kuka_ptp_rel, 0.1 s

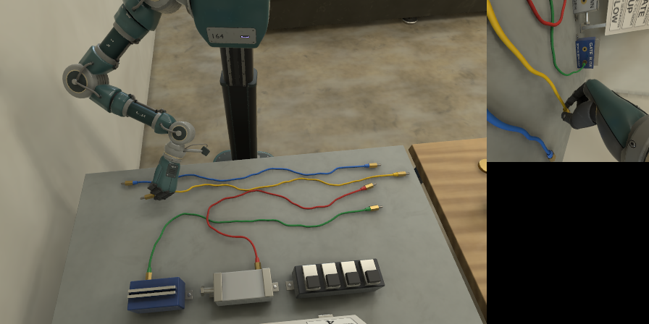R joints 38 49 -88 117 -12 -88 51, 442 -213 42, 20 -66 -72, 96 29 0, 0, tips 13 37 124, 16 58 126, 7 45 63, -10 41 56, -22 42 51. Torso joints 843. Base. Camera 843 141 910, -53 -9 -85, -10 99 -4

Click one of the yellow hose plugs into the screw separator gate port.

PTP_REL {A1 1.13, A2 1.16, A3 -0.19, A4 0.74, A5 0.31, A6 3.55, A7 -2.34}
